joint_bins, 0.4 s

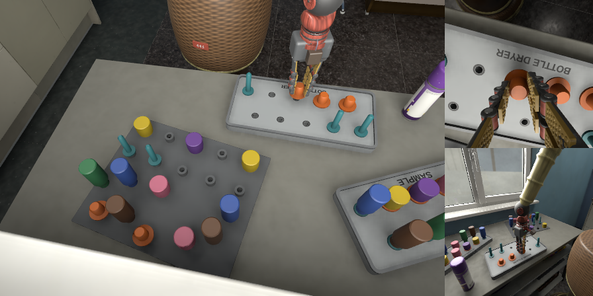R joints -52 15 39 102 0 24 26, 323 378 72, 0 0 -100, -44 90 0, 27. Torso joints 337. Base. Camera 932 406 711, -46 -22 -86, -37 93 -4

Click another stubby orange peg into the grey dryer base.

128 130 129 127 128 126 128 41 128 128 128 128
